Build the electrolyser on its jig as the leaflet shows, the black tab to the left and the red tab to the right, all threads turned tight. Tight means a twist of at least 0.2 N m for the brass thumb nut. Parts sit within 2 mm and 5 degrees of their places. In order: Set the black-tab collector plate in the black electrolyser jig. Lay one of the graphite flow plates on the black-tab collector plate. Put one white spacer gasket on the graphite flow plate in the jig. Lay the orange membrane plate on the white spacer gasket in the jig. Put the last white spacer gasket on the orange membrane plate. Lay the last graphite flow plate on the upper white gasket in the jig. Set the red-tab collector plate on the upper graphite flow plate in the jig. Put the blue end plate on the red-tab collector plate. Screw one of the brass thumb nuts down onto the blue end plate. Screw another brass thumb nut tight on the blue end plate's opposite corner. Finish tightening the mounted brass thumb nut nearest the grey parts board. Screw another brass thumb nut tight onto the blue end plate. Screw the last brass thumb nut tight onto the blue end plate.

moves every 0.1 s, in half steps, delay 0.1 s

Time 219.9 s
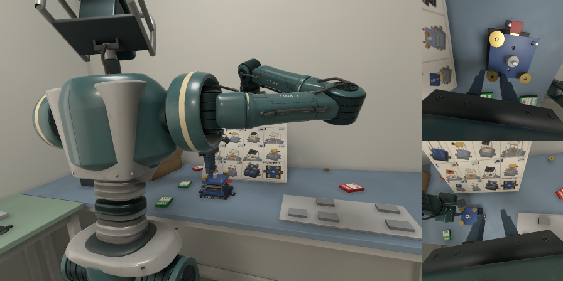C512 R536534459507588547599500484036e573514377 L492587483500600500462500408033e417532484

L500500500501390503500
L500500500501392503500
L498500499501392503500e499520493
L500500500501390503500
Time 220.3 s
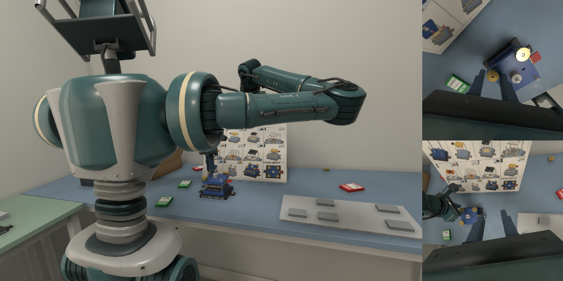C512 R536534459507588547599500484036e573514377 L492588483500600500538500408033e417534483

L500500500501390503500
L500500500501390503500
L498502499501390503500
L498500499501390503500
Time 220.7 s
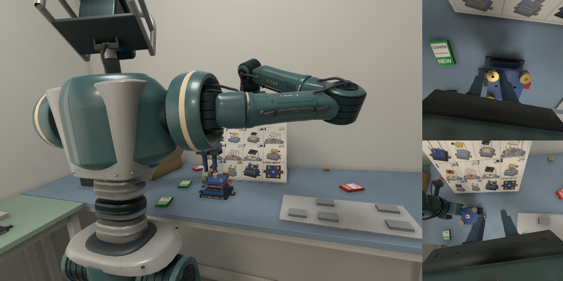C512 R536534459507588547599500484036e573514377 L492587483500600500592500461033e418538482

L499500502501390503500
L499500502501390503500
L500502500501390503500e502526487
L498502499499390502500
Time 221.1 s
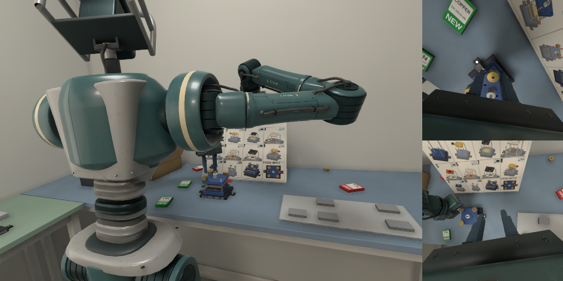C512 R536534459507588546599500484036e573514377 L492587483500600500592500538033e418541480

L500500500499398502500
L500500500501434503500
hold
hold
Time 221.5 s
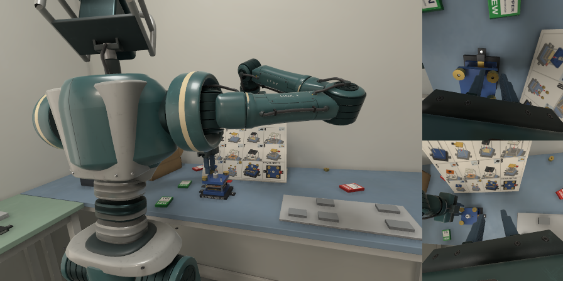C512 R536534459507588547599500484036e573514377 L492587483500600500549500587033e418545478

hold
L500500500500500500482
hold
hold
